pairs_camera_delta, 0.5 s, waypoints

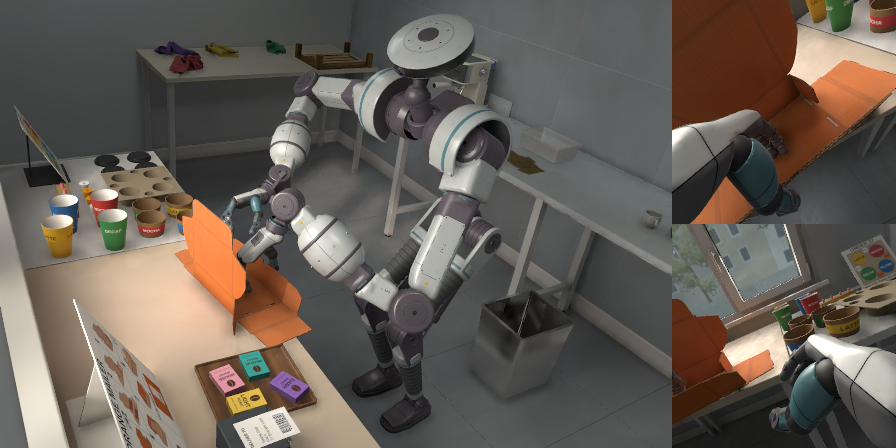R -313 16 2006, -3 89 -45, -98 -12 -18, 48, tips 22 24 153, 30 92 155, 6 92 154. L -221 156 1745, 8 81 58, 85 -36 38, 64, tips 21 -15 153, 30 -96 154, 6 -102 154. Base. Camera 1784, 11 -87 -48

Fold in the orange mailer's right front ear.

R: grip=+1 thumb thumb_x=+0 thumb_y=+0 thumb_z=+0 index index_x=+0 index_y=+0 index_z=+0 middle middle_x=+0 middle_y=+0 middle_z=+0 | L: position x=-1 y=-6 z=-4 rotation rx=+0.7 ry=+0.9 rz=-1.2 grip=+1 thumb thumb_x=+0 thumb_y=+0 thumb_z=+0 index index_x=+0 index_y=-4 index_z=+1 middle middle_x=+1 middle_y=+1 middle_z=+1 | base forward=+0 left=+0 turn_left=+0.0
